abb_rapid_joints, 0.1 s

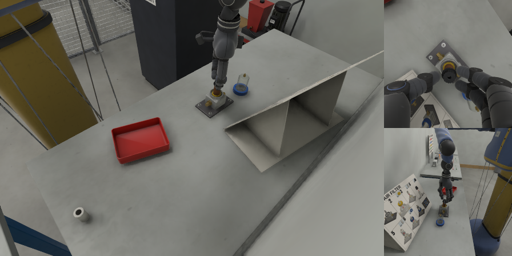R joints 88 1 -108 92 -72 -3 65, 663 194 123, 0 0 -100, -42 91 0, 29, tips 0 -27 177, 15 25 178, -15 25 178. Torso joints 899. Camera 854 -369 590, -28 56 -78, 87 49 4
MoveAbsJ [88.2,1.3,-107.8,91.9,-72.1,-2.6,65.4], vmax, fine, tool0;
g_MoveTo 29.3;
Set_thumb [0.0,-26.6,176.9];
Set_index [15.2,25.4,177.9];
Set_middle [-15.2,25.1,177.9];
Set_torso [899.1];

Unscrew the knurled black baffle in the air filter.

MoveAbsJ [85.8,2.0,-104.6,91.6,-75.2,-4.8,89.0], vmax, fine, tool0;
g_MoveTo 29.1;
Set_thumb [0.0,-26.5,176.9];
Set_index [15.2,26.0,177.6];
Set_middle [-15.2,25.1,178.6];
